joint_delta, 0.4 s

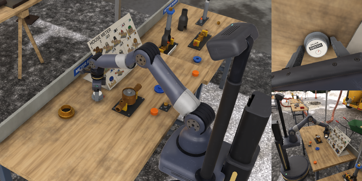R joints 6 61 54 0 65 -36, 656 -64 20, 1 0 -100, 50 -87 0, 71. Torso joints 506. Base. Camera -198 1167 1314, 34 -68 -64, -87 -49 6

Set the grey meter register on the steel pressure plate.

R500500500500501500487 B500500500
